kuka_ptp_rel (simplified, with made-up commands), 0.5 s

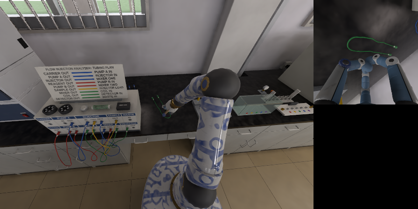R joints 19 31 18 119 7 3 -26, 578 5 80, 48 12 -87, 84 21 49, 0, tips 0 8 123, 7 3 136, -7 4 136. Torso joints 543. Base. Head -5 47. Camera 19 144 747, 68 -6 -73, -9 -100 0

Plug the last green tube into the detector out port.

PTP_REL {A1 -7.69, A2 11.13, A3 -4.32, A4 -21.68, A5 -1.34, A6 9.93, A7 1.33}
GRIP(20.2)
SET_thumb({thumb_x 0.0, thumb_y -11.1, thumb_z 1.3})
SET_index({index_x 5.1, index_y 3.2, index_z -1.0})
SET_middle({middle_x -5.4, middle_y 3.2, middle_z -1.0})
